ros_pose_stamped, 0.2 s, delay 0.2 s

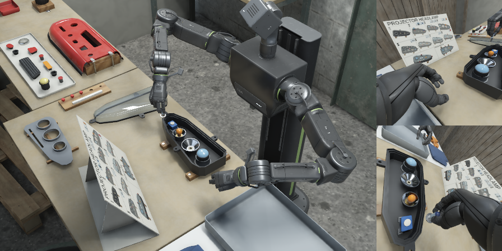R 452 -160 140, 1 0 -100, 69 72 0, 4, tips 13 29 104, 20 47 106, 4 44 105, -9 36 47, -18 35 43. L 483 259 120, -27 -47 -84, -87 50 0, 24, tips 13 -21 105, 20 -58 106, 5 -57 105, -8 -34 55, -18 -32 50. Base. Camera 1158 1053 1311, -42 -61 -67, -81 58 -3
right_pose: {position: {x: 0.4521, y: -0.1597, z: 0.1399}, orientation: {x: 0.374, y: 0.927, z: 0.000, w: 0.003}}
right_gripper: {position: 0.0038}
right_thumb: {thumb_x: 0.0135, thumb_y: 0.0290, thumb_z: 0.1044}
right_index: {index_x: 0.0199, index_y: 0.0469, index_z: 0.1057}
right_middle: {middle_x: 0.0043, middle_y: 0.0438, middle_z: 0.1051}
right_ring: {ring_x: -0.0089, ring_y: 0.0361, ring_z: 0.0469}
right_little: {little_x: -0.0185, little_y: 0.0351, little_z: 0.0427}
left_pose: {position: {x: 0.4827, y: 0.2588, z: 0.1197}, orientation: {x: 0.480, y: -0.830, z: 0.141, w: 0.246}}
left_gripper: {position: 0.0239}
left_thumb: {thumb_x: 0.0130, thumb_y: -0.0209, thumb_z: 0.1046}
left_index: {index_x: 0.0199, index_y: -0.0575, index_z: 0.1056}
left_middle: {middle_x: 0.0049, middle_y: -0.0573, middle_z: 0.1051}
left_ring: {ring_x: -0.0082, ring_y: -0.0336, ring_z: 0.0553}
left_little: {little_x: -0.0176, little_y: -0.0324, little_z: 0.0498}
base: {forward: 0.0000, left: 0.0000, turn_left: 0.000}

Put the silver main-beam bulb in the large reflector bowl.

right_pose: {position: {x: 0.4368, y: -0.0489, z: 0.1370}, orientation: {x: 0.293, y: 0.956, z: 0.004, w: 0.000}}
right_gripper: {position: 0.0000}
right_thumb: {thumb_x: 0.0125, thumb_y: 0.0399, thumb_z: 0.1005}
right_index: {index_x: 0.0183, index_y: 0.0399, index_z: 0.1032}
right_middle: {middle_x: 0.0043, middle_y: 0.0383, middle_z: 0.1024}
right_ring: {ring_x: -0.0091, ring_y: 0.0363, ring_z: 0.0467}
right_little: {little_x: -0.0179, little_y: 0.0343, little_z: 0.0434}
left_pose: {position: {x: 0.4828, y: 0.2590, z: 0.1196}, orientation: {x: 0.480, y: -0.830, z: 0.141, w: 0.246}}
left_gripper: {position: 0.0241}
left_thumb: {thumb_x: 0.0130, thumb_y: -0.0207, thumb_z: 0.1046}
left_index: {index_x: 0.0198, index_y: -0.0576, index_z: 0.1055}
left_ring: {ring_x: -0.0083, ring_y: -0.0335, ring_z: 0.0555}
left_little: {little_x: -0.0174, little_y: -0.0324, little_z: 0.0498}
